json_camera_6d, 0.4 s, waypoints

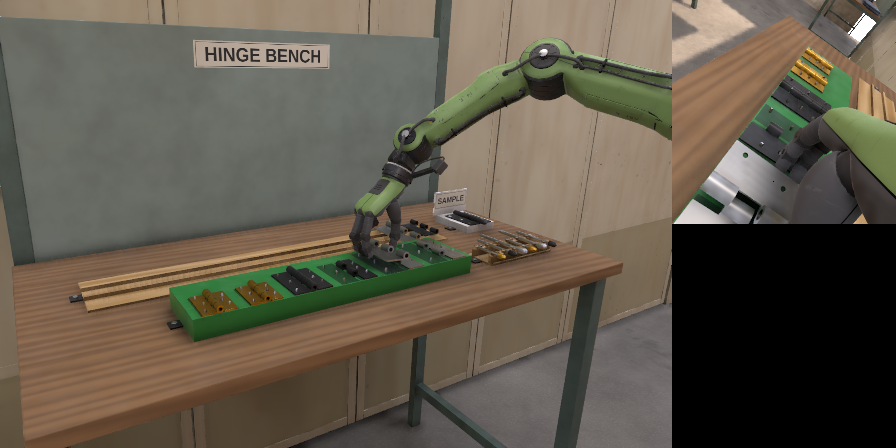R 88 47 1079, 5 96 28, -84 19 -51, 49, tips 15 15 124, 24 79 125, 6 79 125, -10 43 56. Base. Camera 431, 2 -96 -29
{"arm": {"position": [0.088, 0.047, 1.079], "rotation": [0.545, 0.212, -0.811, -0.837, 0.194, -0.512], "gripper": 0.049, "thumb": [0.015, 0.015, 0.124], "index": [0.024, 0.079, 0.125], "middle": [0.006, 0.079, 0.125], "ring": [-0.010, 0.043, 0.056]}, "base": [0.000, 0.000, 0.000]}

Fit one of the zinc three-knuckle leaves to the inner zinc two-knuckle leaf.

{"arm": {"position": [0.088, 0.058, 1.081], "rotation": [0.545, 0.237, -0.804, -0.838, 0.206, -0.506], "gripper": 0.034, "thumb": [0.015, 0.030, 0.122], "index": [0.023, 0.072, 0.125], "middle": [0.006, 0.071, 0.124], "ring": [-0.010, 0.042, 0.056]}, "base": [0.000, 0.000, 0.000]}
